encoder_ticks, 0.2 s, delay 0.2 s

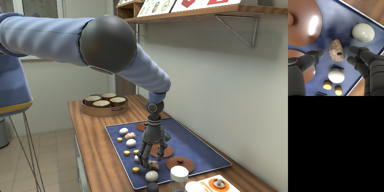R joints 100 83 -124 114 -68 -9 -63, 509 -604 43, -1 0 -100, -100 -3 1, 60, tips 0 -42 177, 15 40 178, -15 40 178. Torso joints 794. Base. Camera -81 -1188 599, 64 71 -29, 74 -67 2
3183,2996,635,3350,1280,1944,1337,60,0,-42,177,15,40,178,-15,40,178,794,0,0,2048

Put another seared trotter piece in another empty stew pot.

3169,2993,632,3346,1298,1934,1337,60,0,-43,177,15,41,178,-15,40,178,794,0,0,2048
